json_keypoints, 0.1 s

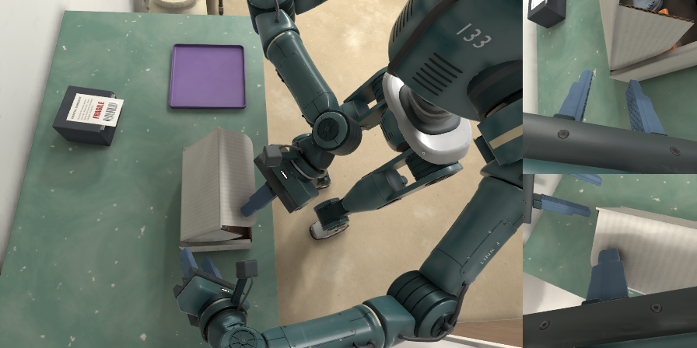R 481 173 191, 70 22 -67, 30 -95 -1, 0. L 595 232 155, 19 -74 -65, -60 44 -67, 40. Base. Camera 544 308 744, -17 -33 -93, -96 28 8
{"right": {"points": [397.0, 145.9, 271.6, 478.5, 182.2, 190.7, 484.5, 163.1, 190.6]}, "left": {"points": [572.4, 320.4, 233.4, 577.2, 245.3, 135.3, 613.1, 219.1, 175.4]}, "base": [0.0, 0.0, 0.000]}

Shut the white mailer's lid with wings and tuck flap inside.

{"right": {"points": [397.4, 145.4, 271.2, 478.6, 182.0, 190.2, 484.6, 162.9, 190.1]}, "left": {"points": [601.9, 309.2, 241.4, 607.9, 230.1, 150.8, 622.8, 221.7, 161.3]}, "base": [-0.1, -0.1, 0.000]}
